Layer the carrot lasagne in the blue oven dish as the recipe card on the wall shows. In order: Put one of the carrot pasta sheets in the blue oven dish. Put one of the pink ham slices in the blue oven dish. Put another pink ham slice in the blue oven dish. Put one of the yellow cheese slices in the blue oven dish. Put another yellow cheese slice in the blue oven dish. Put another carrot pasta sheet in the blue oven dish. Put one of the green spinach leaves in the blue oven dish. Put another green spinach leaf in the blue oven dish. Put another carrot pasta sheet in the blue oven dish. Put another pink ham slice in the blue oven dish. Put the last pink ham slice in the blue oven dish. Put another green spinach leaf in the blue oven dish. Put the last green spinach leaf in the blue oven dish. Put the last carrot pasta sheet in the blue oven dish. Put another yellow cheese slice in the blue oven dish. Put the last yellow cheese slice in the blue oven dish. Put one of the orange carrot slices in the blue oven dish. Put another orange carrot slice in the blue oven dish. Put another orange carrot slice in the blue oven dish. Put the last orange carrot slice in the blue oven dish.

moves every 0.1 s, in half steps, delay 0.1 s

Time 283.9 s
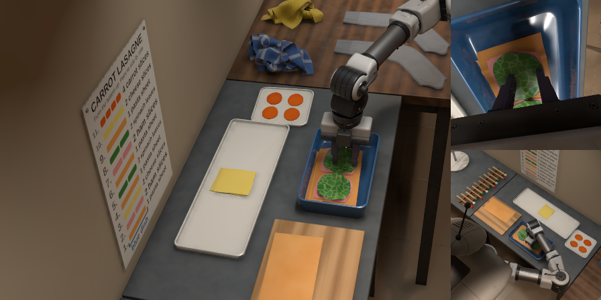C540 R548788575498600501596502471034e614716634

R500452498500490500497e502478502
R495438489500478500500e492474499
R489444475500466498500
R481460460500460498500
R476480447500460500500
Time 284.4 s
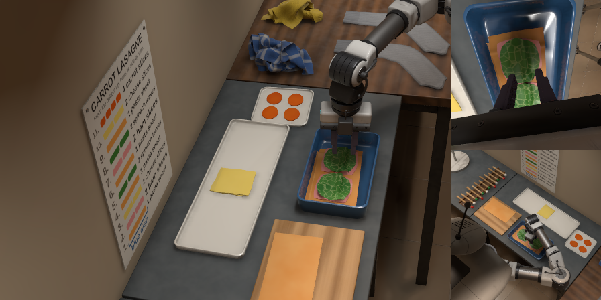C540 R546776571498600501599502489031e612711634

R473490441498460500500
R475494439500460500500
R475496439500460500500
R475496439500462500500
R473496439498462498500
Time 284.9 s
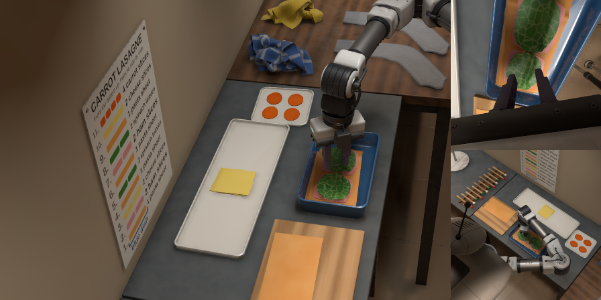C540 R539774555498600500596502528031e592709627

R475494439500460500500
R473494441500460500500e439506463
R475494441500460500500
R473496439498460500500
R475496439498460500500
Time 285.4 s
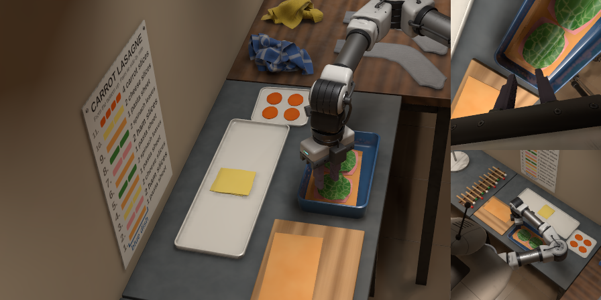C540 R533772541498600499582502557031e579710620

R475496439500460500500
R475496441500460500500
R475496441500460500500
R475496441500462500500
R473494439500460500500
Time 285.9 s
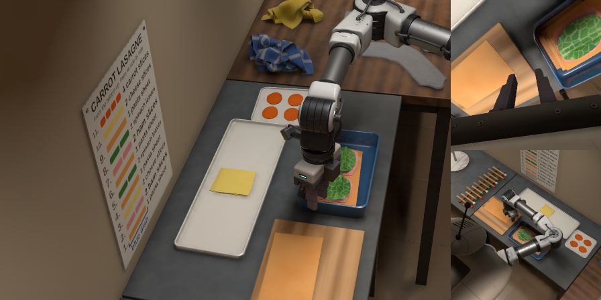C540 R526771526499600498557502582031e566710608

R473494441500460500500
R475496443500462500500
R478496448498466500500
R486496467498478500500
hold
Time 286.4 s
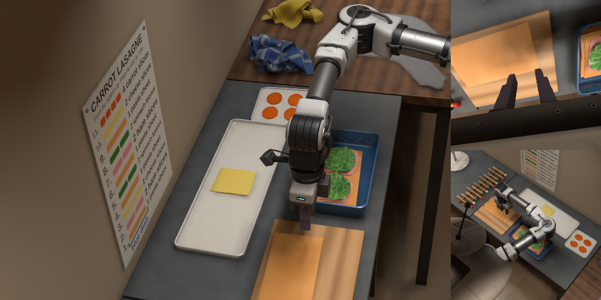C540 R519770512499600498527502596031e555709595

R500500500500500500500
hold
R498506500
R488530501
R476556505502500500500e493534491
R474576505502498500500
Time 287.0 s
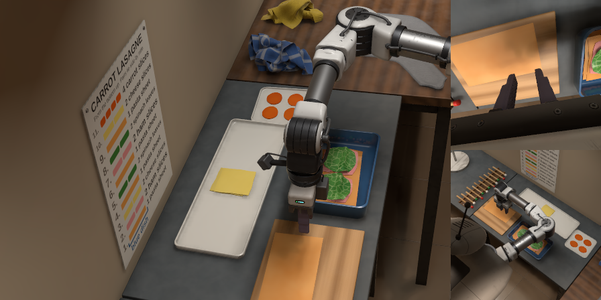C540 R518772511499600498526502597031e554710594

R482578504
R490562501
R496542500
R500522500500500500500
hold
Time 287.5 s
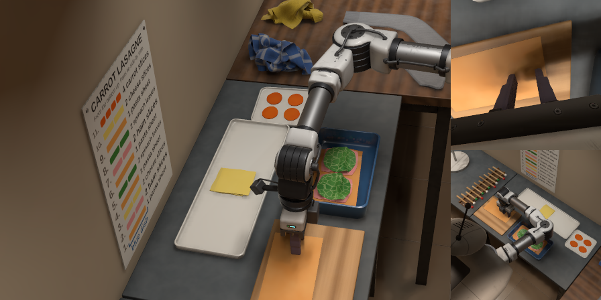C540 R514788512499600498525502597031e553719592

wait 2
R500508502500500500490
R500508502500500500490
R500508502502500498490
hold
R500508500500500500500
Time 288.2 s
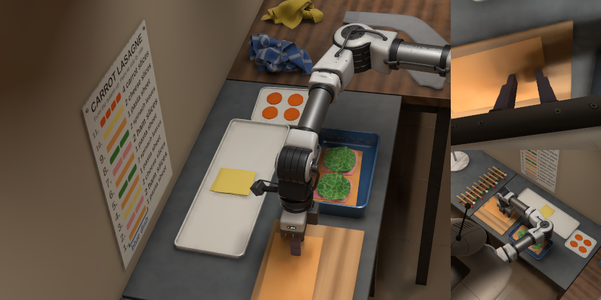C540 R514788512500600498525502597026e553719592

R502508502500500500490
R502508502502500500490
R500508502502500500494
R500508502500500500494
hold
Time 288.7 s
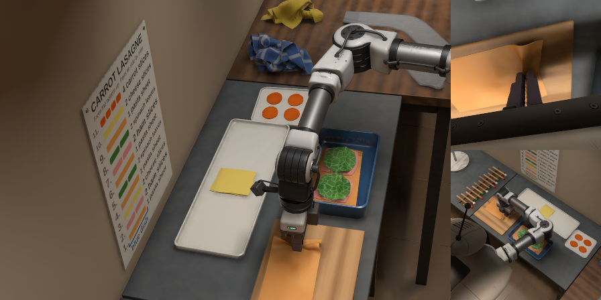C540 R514788512499600499525502597005e553719592

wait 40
R500506502
R500502502
R500500502
R500498502
hold
R500500500500500500495
hold
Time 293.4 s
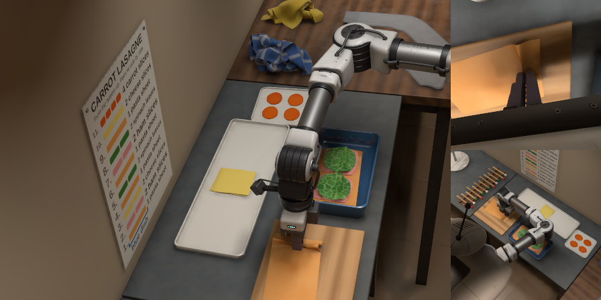C540 R514788512499600498525502597004e554719592

hold
hold
hold
R500496500
R500472500
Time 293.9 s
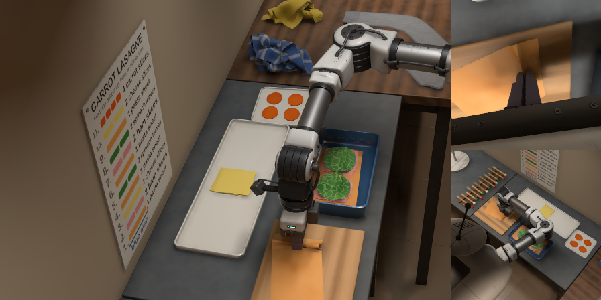C540 R514788512499600498525502597003e554719592

R500444500
R500414500
R500396500
R500386498
R500386500e502448496
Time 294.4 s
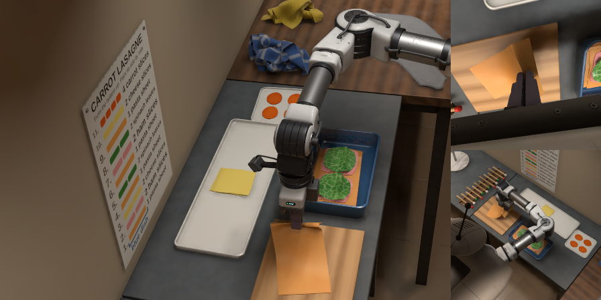C540 R514769512499600498525502597003e554710593

R505388507500502498500e506450501
R512394519e513452510
R525410541
R540432564500502500500
R552460582
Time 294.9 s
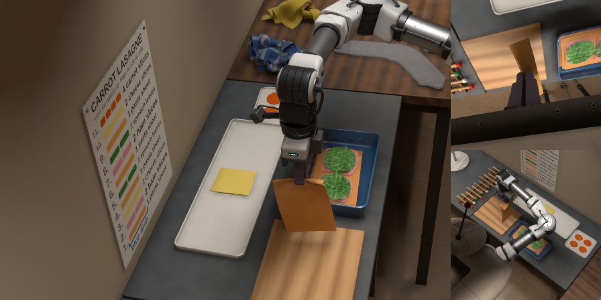C540 R518743518499600498526502597003e557698596

R557482592500504498500
R555496592
R552500584500504498500
R542500565e564492551
R530500547e554472534
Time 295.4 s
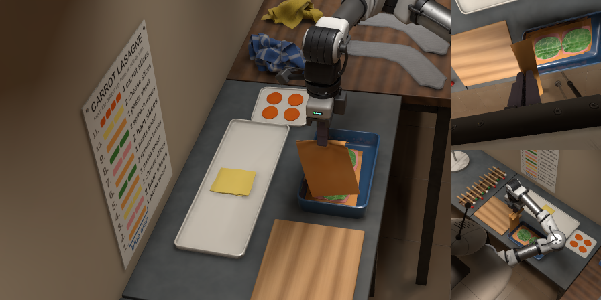C540 R532740539499600498529502596003e575697615

R515500524e532474516
hold
hold
R500500498
hold
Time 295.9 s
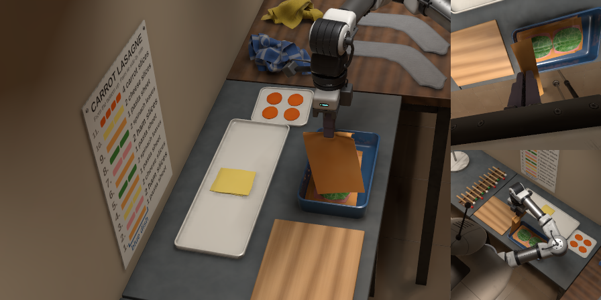C540 R535740544500600498529502596003e582693619

hold
hold
hold
hold
hold
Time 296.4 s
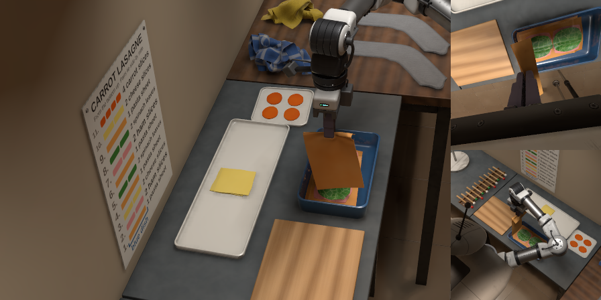C540 R535740544500600498529502596003e582693619

R502504500
R502522500
R500542500
R501550508
R504544520
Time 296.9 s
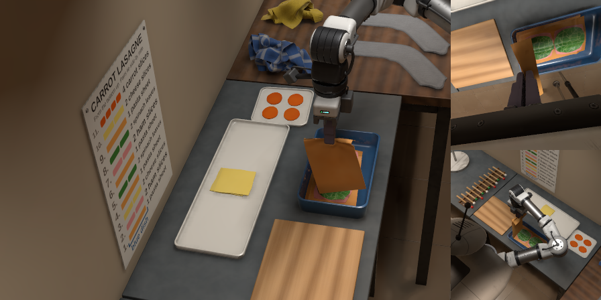C540 R535745544500600498529502596003e582695620

R513534541
R519530560
R521534574
R521542578
R521548578
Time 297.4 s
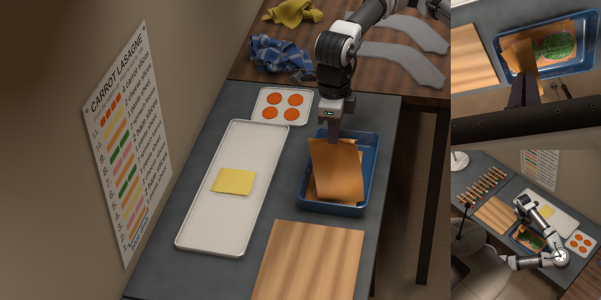C540 R539755557500600498529502596003e593702627

R523552576
R523556572
R520560568
R517562562
R517564556
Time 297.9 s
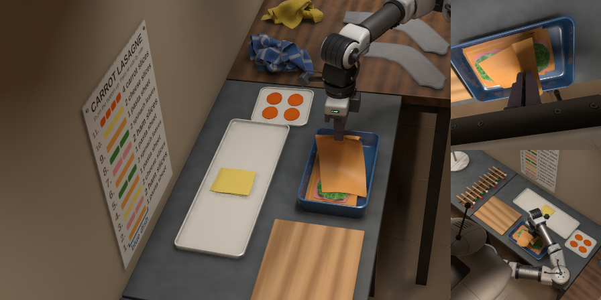C540 R545769575500600498529502596003e611710634

R513560545
R510552531
R504540514
R500530500
R497522492
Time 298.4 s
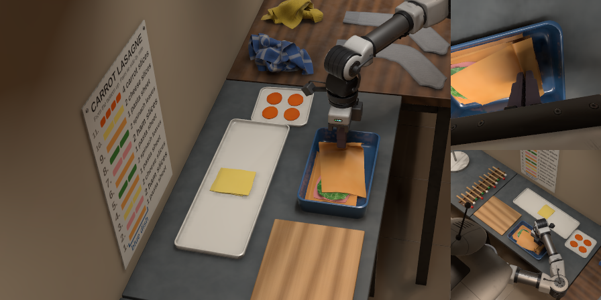C540 R547783583499600498529502596003e620717635

R497520490
R499522494
R502524500502500500531
hold
R500508502
